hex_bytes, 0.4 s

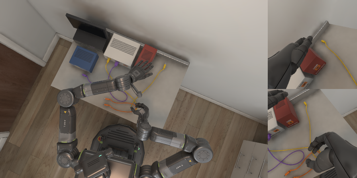R 4 1203 71, -64 66 40, 77 49 41, 22, tips 15 28 124, 24 65 125, 6 65 125, -10 40 66, -21 39 59. L 34 1198 252, 4 100 3, -71 5 -71, 30, tips 55 -104 75, 27 -144 97, 5 -154 102, -18 -145 97, -40 -123 85. Base. Camera 1363, 0 99 15, 100 0 0

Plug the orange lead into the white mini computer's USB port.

7BB76696E78861C4FDC56800800800800800800800800800800800800800800800800800800800800800AFF800800800800800800800800800800800800800800800800800800
